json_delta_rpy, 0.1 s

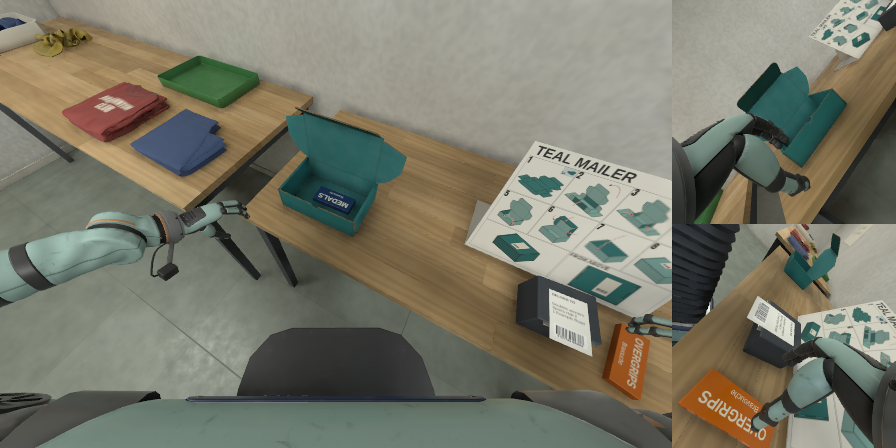R 147 -629 107, -2 -4 -100, 75 65 -5, 79, tips 12 -7 104, 18 85 105, 4 85 105. L 397 235 151, 28 -28 -92, -64 65 -40, 51, tips 13 -7 105, 18 -71 106, 4 -71 105. Base. Head 0 52. Camera 118 -1 596, 54 0 -84, 0 -100 0

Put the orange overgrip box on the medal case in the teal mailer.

{"right": {"position": {"x": -5.7, "y": -7.2, "z": -14.1}, "rotation": {"roll": 0.8, "pitch": -0.6, "yaw": 1.3}}}
